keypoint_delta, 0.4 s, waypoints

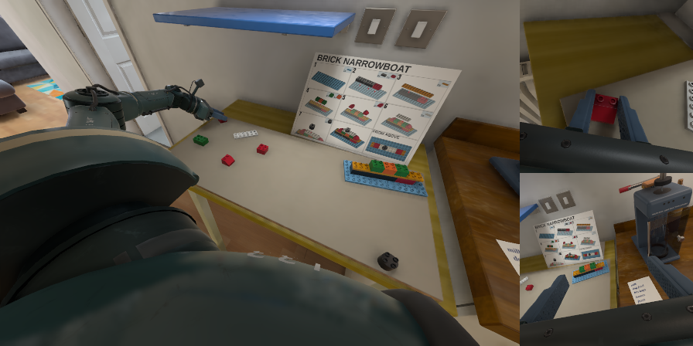R 415 35 -21, 32 38 87, 93 5 -37, 110. L -166 388 709, 71 58 40, 50 0 -87, 31. Base. Head 41 47. Camera 423, 0 73 68, 100 0 0

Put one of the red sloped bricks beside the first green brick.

R500500500 L502487499483500528513500476 B500500500 E499500
